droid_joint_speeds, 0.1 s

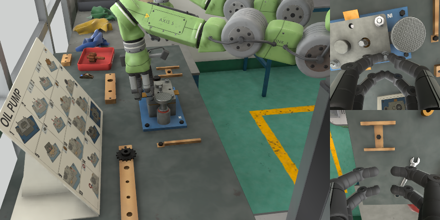R joints 33 -12 87 39 117 151 84, 445 -433 110, 0 0 -100, 100 1 0, 18, tips 18 -17 131, 18 17 130, -18 17 130, -18 -17 130. L joints -29 29 56 15 54 -136 -20, 540 -66 82, -13 2 -99, 18 98 0, 6, tips 19 12 147, 18 -11 146, -18 -5 145, -18 5 145. Torso joints 817. Base. Camera 584 834 606, -10 -84 -54, -99 12 -2

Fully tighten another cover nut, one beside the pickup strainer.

[0.00, 0.00, 0.00, 0.00, 0.00, 0.00, 0.00, 0.86, 0.000, 0.000, 0.000, 0.000, 0.000, 0.000, 0.000, 0.000, 0.000, 0.000, 0.000, 0.000, 0.00, 0.00, 0.00, 0.00, 0.00, 0.00, 0.00, 1.00, 0.000, 0.011, 0.012, 0.000, -0.006, 0.011, 0.000, -0.008, 0.013, 0.000, 0.007, 0.018, 0.000, 0.000, 0.000, 0.00]
